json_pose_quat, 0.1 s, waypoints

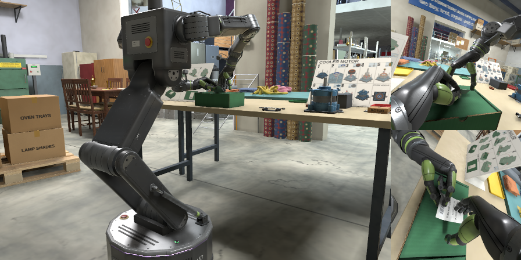R 555 -7 881, -5 -17 -98, 31 93 -18, 68, tips 15 5 124, 21 87 125, 4 88 125, -12 90 121, -28 92 108. L 503 30 894, 39 -83 -41, -85 -14 -51, 0, tips 15 -40 124, 17 -54 125, 6 -44 65, -10 -42 58, -22 -41 52. Base. Camera -943 -1033 968, 75 63 -18, 64 -77 -1
{"right": {"position": [0.555, -0.007, 0.881], "rotation": [0.010, -0.160, -0.983, 0.089], "gripper": 0.068, "thumb": [0.015, 0.005, 0.124], "index": [0.021, 0.087, 0.125], "middle": [0.004, 0.088, 0.125], "ring": [-0.012, 0.090, 0.121], "little": [-0.028, 0.092, 0.108]}, "left": {"position": [0.503, 0.030, 0.894], "rotation": [0.146, 0.544, -0.638, 0.525], "gripper": 0.000, "thumb": [0.015, -0.040, 0.124], "index": [0.017, -0.054, 0.125], "middle": [0.006, -0.044, 0.065], "ring": [-0.010, -0.042, 0.058], "little": [-0.022, -0.041, 0.052]}, "base": [0.000, 0.000, 0.000]}

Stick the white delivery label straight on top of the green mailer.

{"right": {"position": [0.553, -0.009, 0.873], "rotation": [0.014, -0.156, -0.982, 0.102], "gripper": 0.073, "index": [0.021, 0.093, 0.125], "middle": [0.004, 0.092, 0.126], "ring": [-0.013, 0.090, 0.122], "little": [-0.027, 0.092, 0.109]}, "left": {"rotation": [0.145, 0.543, -0.638, 0.526], "gripper": 0.009, "thumb": [0.016, -0.027, 0.124], "index": [0.016, -0.064, 0.125], "middle": [0.006, -0.044, 0.067], "ring": [-0.010, -0.040, 0.060], "little": [-0.022, -0.040, 0.055]}}
